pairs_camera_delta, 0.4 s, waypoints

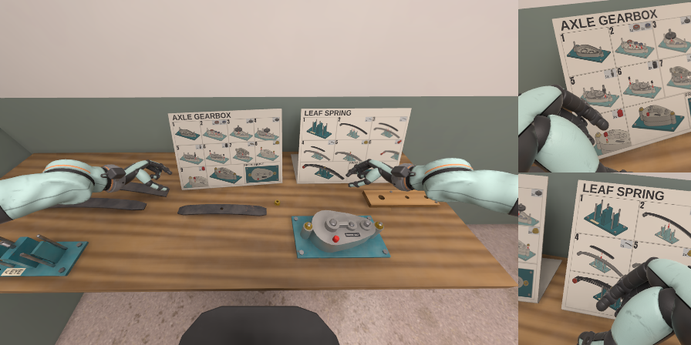R 272 19 527, -63 45 63, 18 -71 68, 15, tips 12 20 104, 13 59 105, 5 37 62. L -274 21 526, 63 44 63, 17 72 -68, 33, tips 13 -8 104, 13 -70 106, 6 -37 62. Base. Head 0 41. Camera 587, 0 -69 -73

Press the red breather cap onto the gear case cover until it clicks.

R: position x=+0 y=+0 z=+0 grip=-1 thumb thumb_x=+0 thumb_y=+0 thumb_z=+0 index index_x=+0 index_y=+0 index_z=+0 middle middle_x=+0 middle_y=+0 middle_z=+0 | L: position x=+2 y=+1 z=+0 grip=+1 thumb thumb_x=+0 thumb_y=-1 thumb_z=+0 index index_x=+0 index_y=+0 index_z=+0 middle middle_x=+0 middle_y=+0 middle_z=+0 | base forward=+0 left=+0 turn_left=+0.0
